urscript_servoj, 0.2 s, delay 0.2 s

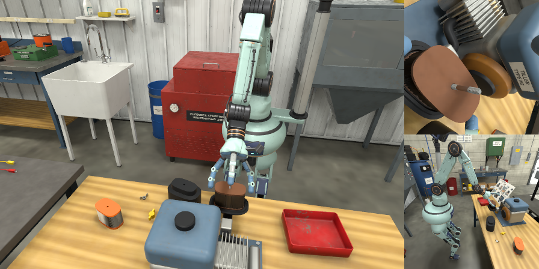R joints 4 20 132 -18 -32 69, 532 -2 201, 77 10 -63, 42 -82 39, 133, tips 0 -75 147, 65 37 147, -65 37 147. Torso joints 287. Base. Camera 1132 89 740, -82 -26 -51, -30 95 1
servoj([0.0765, 0.3520, 2.3099, -0.3222, -0.5508, 1.1995])
rq_move(16)
set_thumb([0.000, -0.075, 0.147])
set_index([0.065, 0.037, 0.147])
set_middle([-0.065, 0.037, 0.147])
set_torso([0.287])
set_base([0.000, 0.000, 0.0000])

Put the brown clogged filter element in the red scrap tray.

servoj([0.0753, 0.3727, 2.3047, -0.3115, -0.5674, 1.1874])
rq_move(18)
set_thumb([0.000, -0.072, 0.147])
set_index([0.063, 0.036, 0.147])
set_middle([-0.063, 0.036, 0.147])
